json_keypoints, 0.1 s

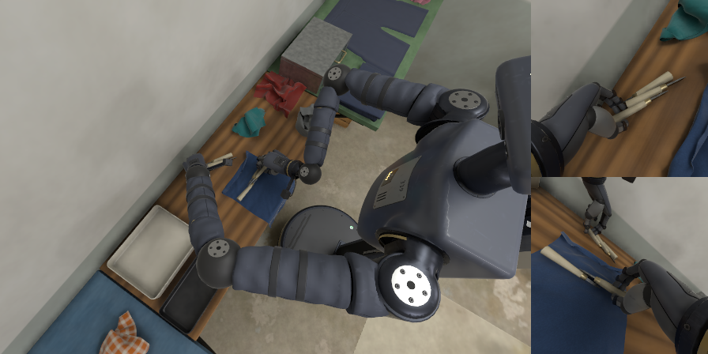R 465 -5 26, 31 -2 -95, 95 -6 31, 10, tips 16 36 123, 24 62 124, 6 62 124, -11 43 56, -22 42 51. L 659 124 15, -3 -5 -100, -85 53 0, 19, tips 15 -31 124, 24 -64 125, 6 -65 125, -10 -40 65, -21 -39 59. Base. Camera 311 347 876, 14 -35 -92, -85 -52 7
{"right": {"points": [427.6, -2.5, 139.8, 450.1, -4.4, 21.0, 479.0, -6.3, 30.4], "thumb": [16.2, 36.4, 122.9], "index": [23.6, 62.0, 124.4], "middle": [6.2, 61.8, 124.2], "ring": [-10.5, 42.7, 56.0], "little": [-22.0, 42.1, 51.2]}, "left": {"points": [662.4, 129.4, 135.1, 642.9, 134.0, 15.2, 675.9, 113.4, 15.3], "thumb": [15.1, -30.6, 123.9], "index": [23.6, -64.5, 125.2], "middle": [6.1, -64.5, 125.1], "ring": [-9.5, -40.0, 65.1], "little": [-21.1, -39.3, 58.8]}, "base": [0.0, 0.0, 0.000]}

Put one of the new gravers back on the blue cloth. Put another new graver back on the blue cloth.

{"right": {"points": [427.6, -2.5, 139.9, 455.1, -4.7, 22.7, 474.1, -6.0, 28.9], "thumb": [16.2, 40.4, 121.9], "index": [22.6, 61.0, 124.4], "middle": [6.0, 59.4, 123.3], "ring": [-10.8, 42.9, 55.7], "little": [-21.3, 41.3, 51.5]}, "left": {"points": [662.4, 129.4, 135.0, 647.3, 131.3, 15.1, 671.5, 116.1, 15.3], "thumb": [15.1, -36.6, 122.9], "index": [23.5, -60.0, 124.1], "middle": [6.2, -60.7, 123.5], "ring": [-9.5, -40.0, 62.1], "little": [-20.8, -39.3, 56.2]}}
